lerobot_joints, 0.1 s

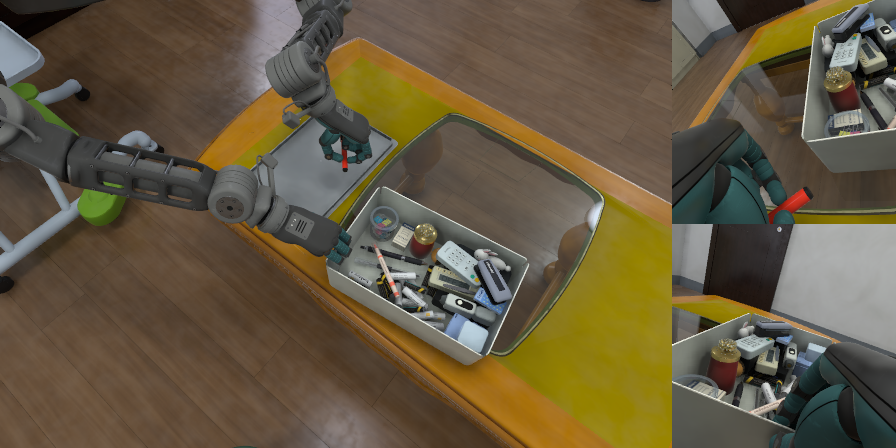R joints 63 -3 -88 53 -132 21 -134, 621 215 501, 5 43 -90, 83 49 28, 0, tips 15 43 123, 20 56 124, 4 55 125, -12 55 122. L joints 12 37 -24 119 6 -108 88, 475 306 527, 3 -9 -100, -50 -86 6, 1, tips 17 -35 106, 19 -56 108, 6 -45 63, -10 -43 55. Torso joints 9. Base. Camera 979 14 1253, -45 25 -86, 46 89 2
{"right_j1.pos": 63.3, "right_j2.pos": -2.6, "right_j3.pos": -88.4, "right_j4.pos": 52.8, "right_j5.pos": -132.2, "right_j6.pos": 21.5, "right_j7.pos": -134.4, "right_grip.pos": 0, "right_thumb_x.pos": 15.1, "right_thumb_y.pos": 43.0, "right_thumb_z.pos": 123.3, "right_index_x.pos": 20.4, "right_index_y.pos": 56.5, "right_index_z.pos": 124.5, "right_middle_x.pos": 4.3, "right_middle_y.pos": 55.3, "right_middle_z.pos": 125.4, "right_ring_x.pos": -12.4, "right_ring_y.pos": 55.1, "right_ring_z.pos": 121.6, "left_j1.pos": 12.4, "left_j2.pos": 37.1, "left_j3.pos": -24.4, "left_j4.pos": 119.3, "left_j5.pos": 5.9, "left_j6.pos": -107.6, "left_j7.pos": 88.1, "left_grip.pos": 1, "left_thumb_x.pos": 17.4, "left_thumb_y.pos": -34.9, "left_thumb_z.pos": 106.2, "left_index_x.pos": 18.5, "left_index_y.pos": -56.4, "left_index_z.pos": 107.8, "left_middle_x.pos": 6.4, "left_middle_y.pos": -44.7, "left_middle_z.pos": 62.8, "left_ring_x.pos": -10.1, "left_ring_y.pos": -43.1, "left_ring_z.pos": 55.4, "t1.pos": 9.0, "forward.pos": 0.0, "left.pos": 0.0, "turn_left.pos": 0.0}

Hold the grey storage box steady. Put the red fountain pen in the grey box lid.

{"right_j1.pos": 63.2, "right_j2.pos": -2.3, "right_j3.pos": -88.2, "right_j4.pos": 53.4, "right_j5.pos": -132.9, "right_j6.pos": 21.8, "right_j7.pos": -133.8, "right_grip.pos": 0, "right_thumb_x.pos": 16.1, "right_thumb_y.pos": 54.4, "right_thumb_z.pos": 119.0, "right_index_x.pos": 20.1, "right_index_y.pos": 49.6, "right_index_z.pos": 121.9, "right_middle_x.pos": 4.0, "right_middle_y.pos": 50.5, "right_middle_z.pos": 122.5, "right_ring_x.pos": -12.1, "right_ring_y.pos": 52.5, "right_ring_z.pos": 120.6, "left_j1.pos": 4.8, "left_j2.pos": 40.7, "left_j3.pos": -26.5, "left_j4.pos": 123.9, "left_j5.pos": 2.6, "left_j6.pos": -105.9, "left_j7.pos": 90.4, "left_grip.pos": 0, "left_thumb_x.pos": 18.4, "left_thumb_y.pos": -42.9, "left_thumb_z.pos": 101.9, "left_index_x.pos": 19.7, "left_index_y.pos": -49.6, "left_index_z.pos": 104.3, "left_middle_x.pos": 6.5, "left_middle_y.pos": -44.2, "left_middle_z.pos": 63.1, "left_ring_x.pos": -10.1, "left_ring_y.pos": -43.2, "left_ring_z.pos": 55.3, "t1.pos": 7.8, "forward.pos": 0.1, "left.pos": -0.2, "turn_left.pos": 0.0}
